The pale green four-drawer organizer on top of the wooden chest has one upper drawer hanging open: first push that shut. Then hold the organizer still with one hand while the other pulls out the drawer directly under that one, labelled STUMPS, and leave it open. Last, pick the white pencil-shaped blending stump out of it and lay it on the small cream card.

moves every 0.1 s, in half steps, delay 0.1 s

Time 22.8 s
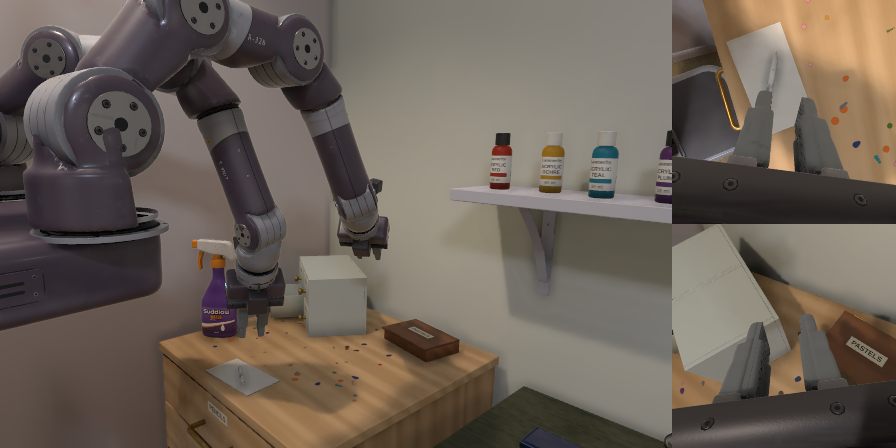C509 R518557496519558579597500476028e478469419 L460583453484590541596503529022e436469430

hold
hold
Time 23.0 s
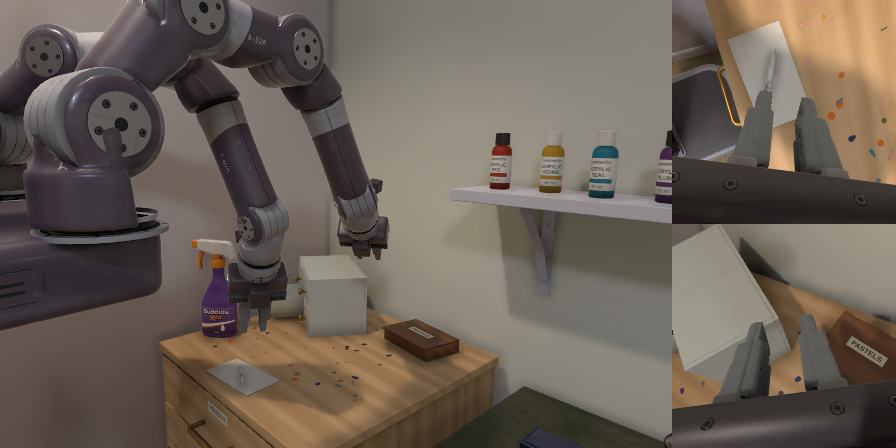C509 R518557496519558579597500476028e478469419 L460581452484590541596504529022e436469429

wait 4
L499500502
hold
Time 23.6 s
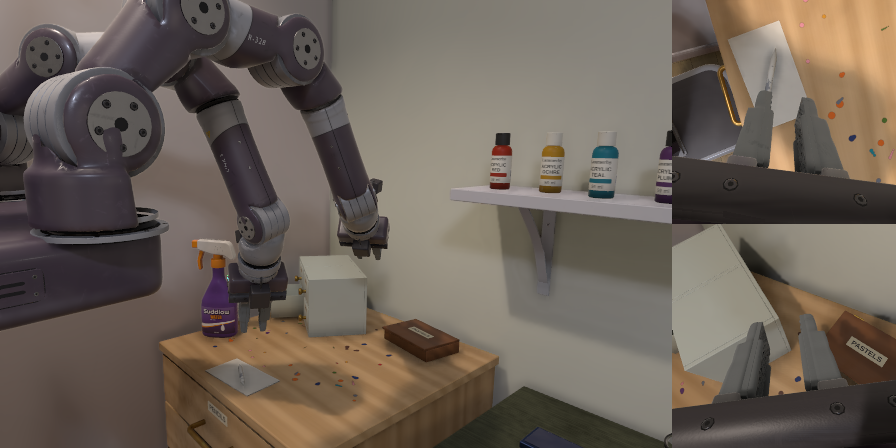C509 R518557496519558579597500476028e478469419 L460582452484590541596504529022e436469429

L497498500
hold
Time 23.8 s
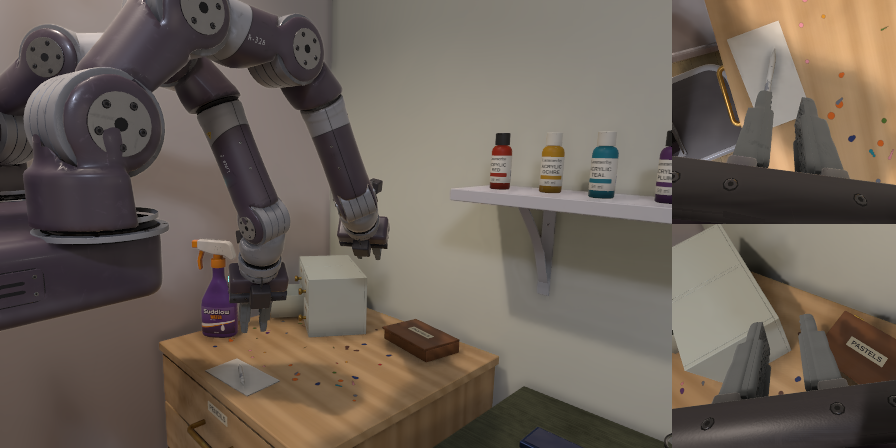C509 R518557496519558579597500476028e478469419 L460582452484590541596504529022e436469430

hold
hold
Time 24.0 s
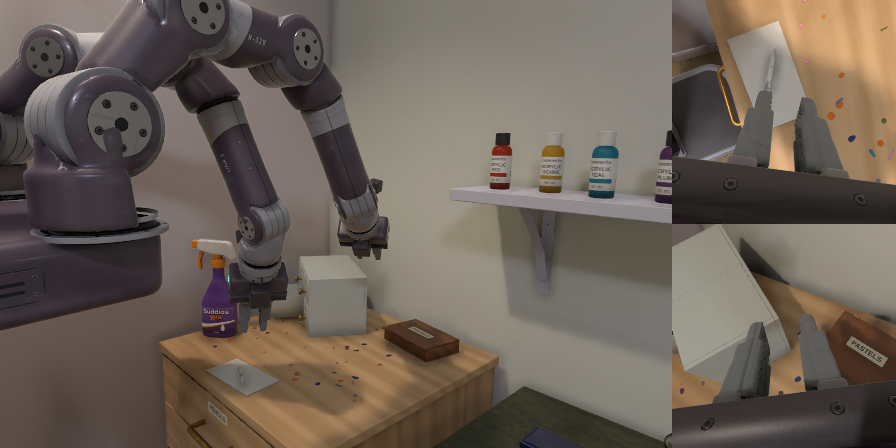C509 R518557496519558579597500476028e478469419 L460582452484590541596504529022e436469430

hold
hold
